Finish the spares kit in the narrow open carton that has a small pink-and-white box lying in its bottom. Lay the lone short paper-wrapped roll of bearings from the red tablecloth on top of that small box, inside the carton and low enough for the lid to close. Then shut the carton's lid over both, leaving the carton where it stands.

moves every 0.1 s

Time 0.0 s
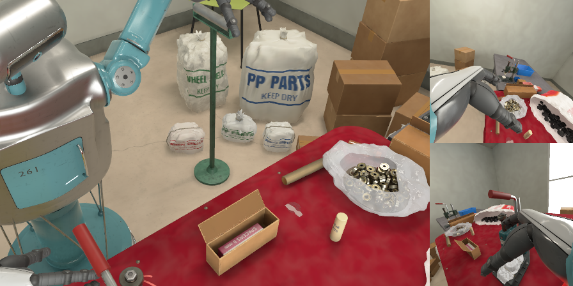C542 R446641338554555564583479448096t515488623i521606624m504606625e367682340 L522591448563556446436498423096t515512623i521394624m504394625e473592521

hold
L501500500
L506501502499500501500
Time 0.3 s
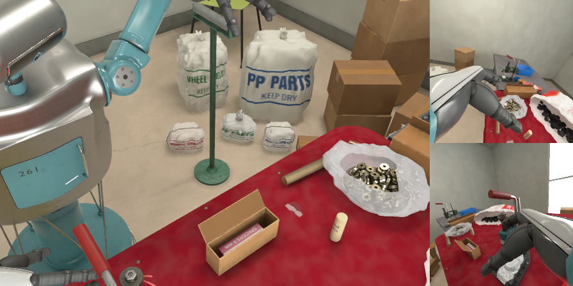C542 R446641338554555564583479448096t515488623i521606624m504606625e367682340 L522591448563556446436498423096t515512623i521394624m504394625e473592521

L514503506498501502500
L523506510497502503500
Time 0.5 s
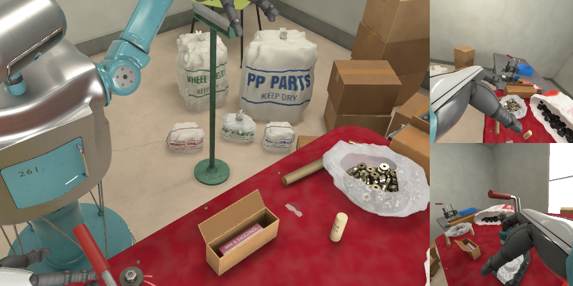C542 R446641338554555564583479448096t515488623i521606624m504606625e367682340 L525592449562556445435497424096t515512623i521394624m504394625e475594522

L532510513496502503500
L541515514496502504500e520529509
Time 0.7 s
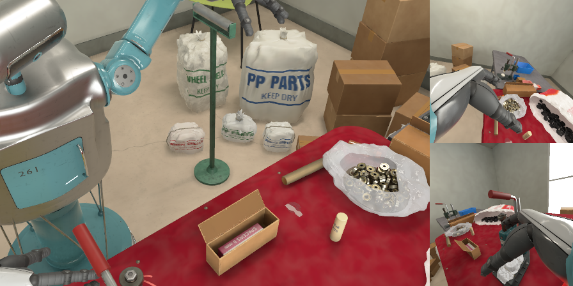C542 R446641338554555564583479448096t515488623i521606624m504606625e367682340 L531594451559556442434493425096t515512623i521394624m504394625e479599524

L548523513496503505500e523534508
L552532511497505506500
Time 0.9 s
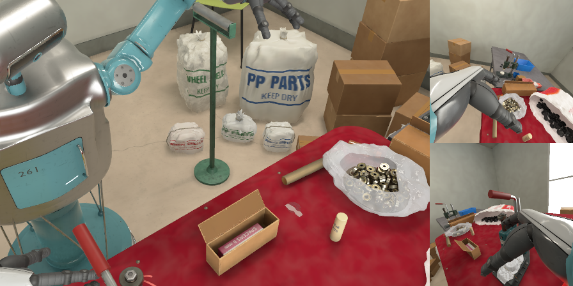C542 R446641338554555564583479448096t515488623i521606624m504606625e367682340 L541598454556556439433488427096t515512623i521394624m504394625e484606525

L554541506499506506500
L554550497500507505500
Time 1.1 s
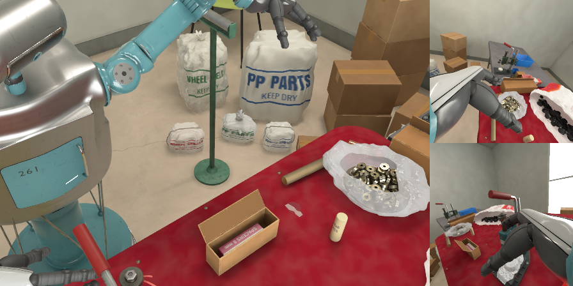C542 R446641338554555564583479448096t515488623i521606624m504606625e367682340 L552607456550558436430484431096t515512623i521394624m504394625e490616526

L552558486502509504500e532551486
L546563476504511504500e531551479
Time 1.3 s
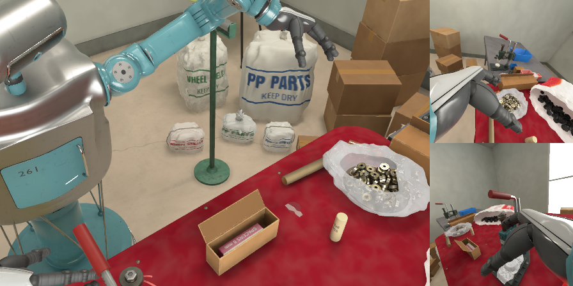C542 R446641338554555564583479448096t515488623i521606624m504606625e367682340 L563619454544560433426482435096t515512623i521394624m504394625e497627523

L539565465507512503500
L530563454509514501500e526544467
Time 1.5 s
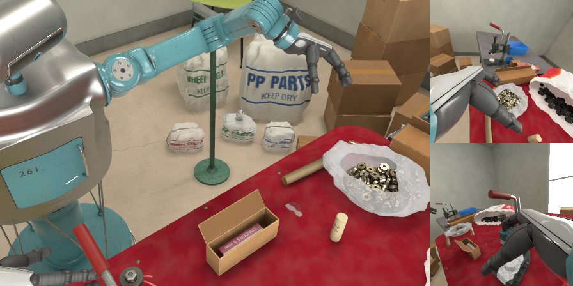C542 R446641338554555564583479448096t515488623i521606624m504606625e367682340 L572632447536565432421482442096t515512623i521394624m504394625e503637517

L521560447509515499500e521538464
L512552444509515498500e517532463
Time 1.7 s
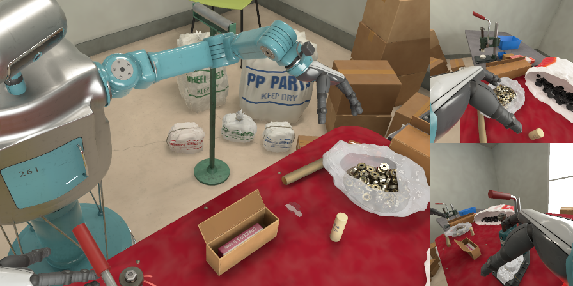C542 R446641338554555564583479448096t515488623i521606624m504606625e367682340 L576645436528569433415486450096t515512623i521394624m504394625e508646510

L505546444510515497500e514527462
L500537447509514496500e510521466
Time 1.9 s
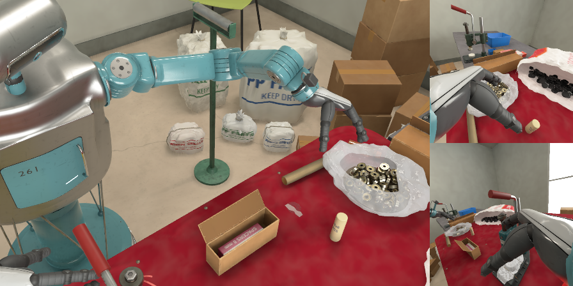C542 R446642338554555564583479448096t515488623i521606624m504606625e367682340 L577656424522574436409491459096t515512623i521394624m504394625e511651501

L496529455508512495500e507516471
L494520464506510496500e504511478
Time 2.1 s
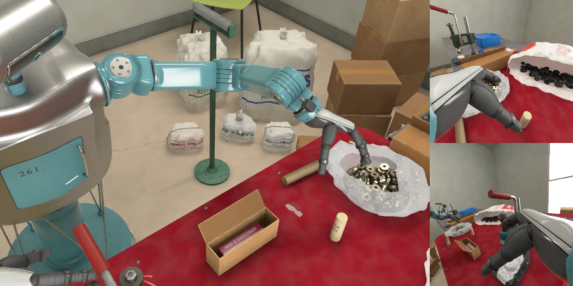C542 R446641338554555564583479448096t515488623i521606624m504606625e367682340 L577662414518577439406496467096t515512623i521394624m504394625e513655495

L495514474504507497500
L497507487
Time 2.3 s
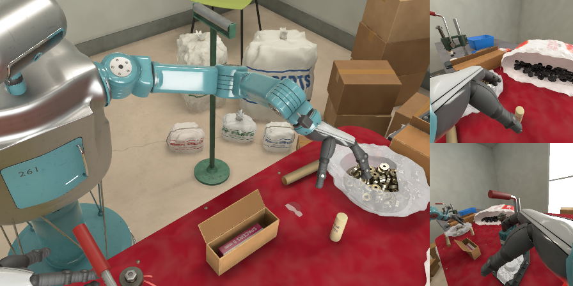C542 R446641338554555564583479448096t515488623i521606624m504606625e367682340 L576666408516579440404499472096t515512623i521394624m504394625e514657491

L499503496501501499500
hold
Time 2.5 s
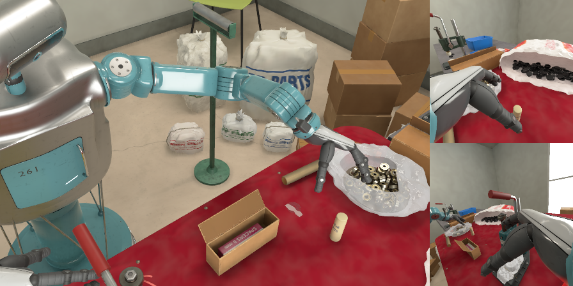C542 R446641338554555564583479448096t515488623i521606624m504606625e367682340 L575666407516579441404500473096t515512623i521394624m504394625e514657490

hold
L500503498t500499500i500501500m500501500
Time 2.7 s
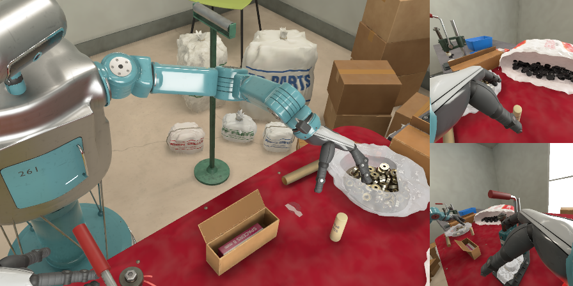C542 R446641338554555564583479448096t515488623i521606624m504606625e367682340 L575666407516579441404500473096t515512623i521394624m504394625e514657490

L500508496t500494501i500506501m500507500
L500514493t500489501i500511501m500512500
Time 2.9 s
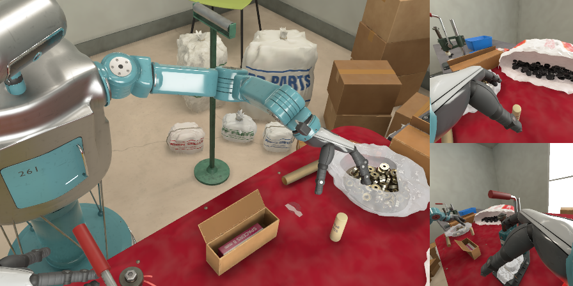C542 R446641338554555564583479448096t515488623i521606624m504606625e367682340 L575668406517579441404500473096t515510624i521397625m504396625e514658490

L500518492t500485501i500514501m500512500
L500520491t500487500i500512500m500512500
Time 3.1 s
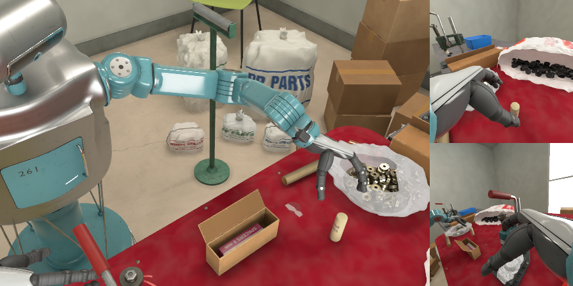C542 R446641338554555564583479448096t515488623i521606624m504606625e367682340 L575672405516579441404500473081t515501624i521406626m504405625e514659489

L501520491t500488500i500511500m500512500
L501520491t500487500i500511500m500512500
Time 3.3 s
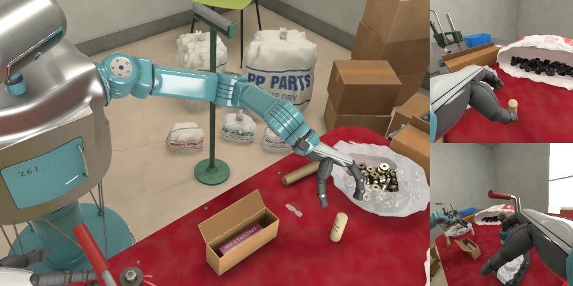C542 R446641338554555564583479448096t515488623i521606624m504606625e367682340 L576676403516579441404500473067t515494624i521413625m504412625e513661488

L501521492t500487500i500512500m500512500
L502523492t500489500i500512500m500512500
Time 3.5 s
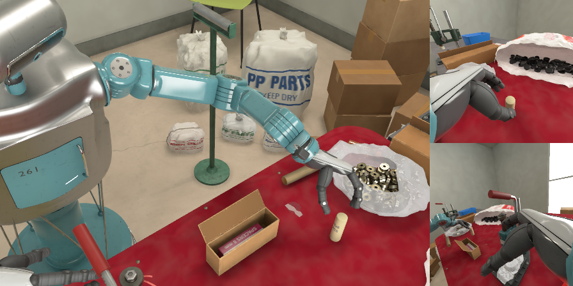C542 R446641338554555564583479448096t515488623i521606624m504606625e367682340 L576680401516579441404500473051t515486624i521420626m504419625e513663486

L502523491t500490500i500512500m500512500
L502518493t500491500i500513500m500512500
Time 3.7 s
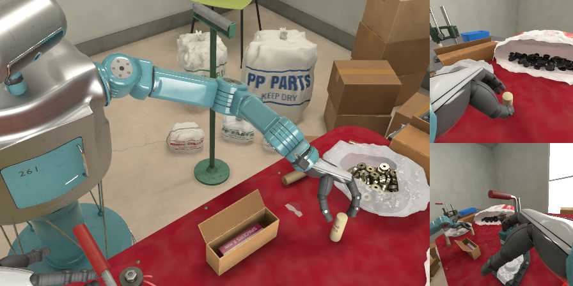C542 R446641338554555564583479448096t515488623i521606624m504606625e367682340 L576685399516579441404500473038t515480624i521427626m504427625e513665485

L501510496t500491500i500513500m500512500
L501504498t500490500i500506500m500510500
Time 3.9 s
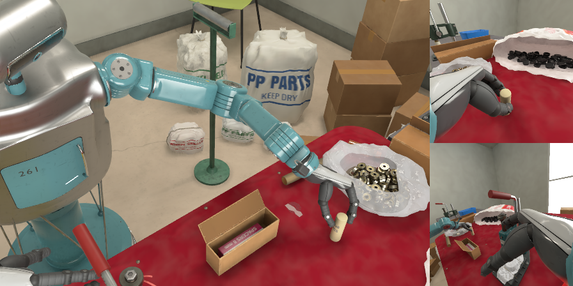C542 R446641338554555564583479448096t515488623i521606624m504606625e367682340 L577688398516579441404500473025t515475625i521435626m504434626e512666484

L500501499t500491500i500503500m500506500
Lt500497499i500505498m500501499
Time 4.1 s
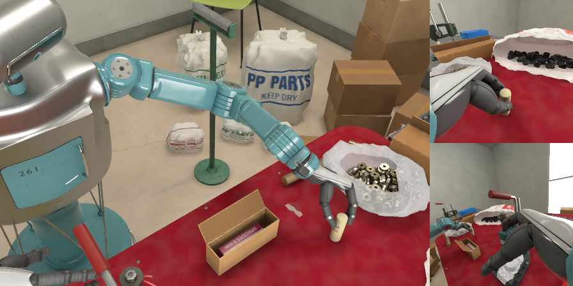C542 R446641338554555564583479448096t515488623i521606624m504606625e367682340 L577688398517579441404500473020t515472625i521436626m504437626e512666484

Lt501488496i499513496m500504498
Lt501481493i499517494m500506496
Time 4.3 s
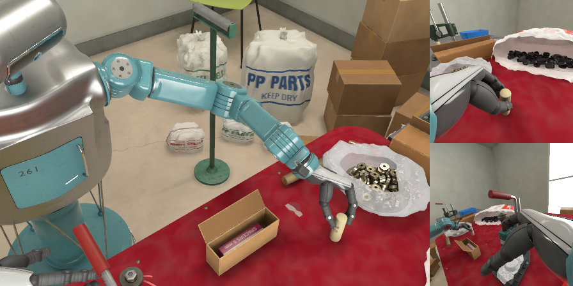C542 R446641338554555564583479448096t515488623i521606624m504606625e367682340 L577688398517579441404500473019t515472625i521438625m504438625e512666484

Lt501483495i499513496m500504498
Lt501483495m500504498
